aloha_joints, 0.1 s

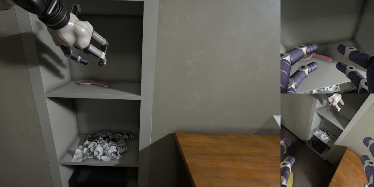R joints 76 24 -29 130 -85 83 -95, 437 25 1227, 10 86 -49, 93 9 35, 202, tips 29 -117 235, 29 116 235, -29 116 235, -29 -116 235. L joints 16 122 -2 139 -116 86 10, 534 738 1119, 52 67 -53, 78 -63 -3, 56, tips 29 41 235, 29 -40 235, -29 -41 235, -29 41 235. Torso joints 497. Camera 424 17 1165, 43 85 -31, 89 -45 3
[0.278, 2.123, -0.026, 2.425, -2.027, 1.493, 0.171, 0.28, 0.029, 0.041, 0.235, 0.029, -0.040, 0.235, -0.029, -0.041, 0.235, -0.029, 0.041, 0.235, 1.319, 0.426, -0.509, 2.275, -1.478, 1.447, -1.654, 1.00, 0.029, -0.117, 0.235, 0.029, 0.116, 0.235, -0.029, 0.116, 0.235, -0.029, -0.116, 0.235, 0.497]

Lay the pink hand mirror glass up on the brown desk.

[0.103, 2.150, 0.083, 2.388, -2.033, 1.579, 0.298, 0.24, 0.029, 0.035, 0.234, 0.029, -0.032, 0.233, -0.029, -0.033, 0.233, -0.029, 0.033, 0.233, 1.317, 0.427, -0.506, 2.275, -1.476, 1.446, -1.655, 1.00, 0.029, -0.117, 0.235, 0.029, 0.116, 0.235, -0.029, 0.116, 0.235, -0.029, -0.116, 0.235, 0.496]
